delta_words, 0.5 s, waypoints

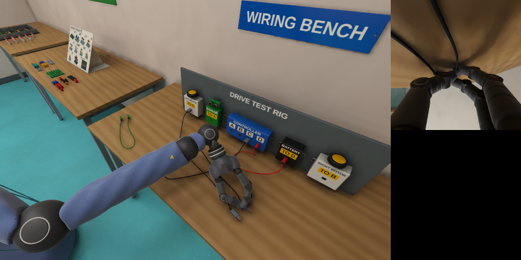R 154 620 302, 43 64 -64, 90 -33 29, 0, tips 0 -9 174, 15 16 179, -15 0 174. Base. Camera 648, -1 67 74, 100 1 0

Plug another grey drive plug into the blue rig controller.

R left 6 up 46 away 42 tipnear 8 ccw 15 tipleft 8t500510496i500480492m500498499 B500500500
